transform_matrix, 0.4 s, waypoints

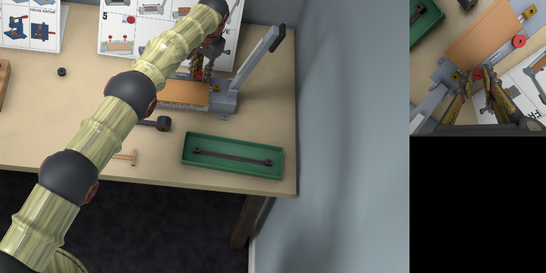R 616 -611 97, 0 0 -100, 86 51 0, 23. Camera -391 -116 1665, 44 -24 -86, -30 -95 11
matrix: -0.508 0.861 0.003 0.616 0.861 0.508 0.003 -0.611 0.001 0.004 -1.000 0.097; gripper: 0.023

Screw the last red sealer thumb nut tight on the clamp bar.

matrix: 0.353 0.935 0.004 0.615 0.935 -0.354 0.006 -0.611 0.006 0.002 -1.000 0.097; gripper: 0.016
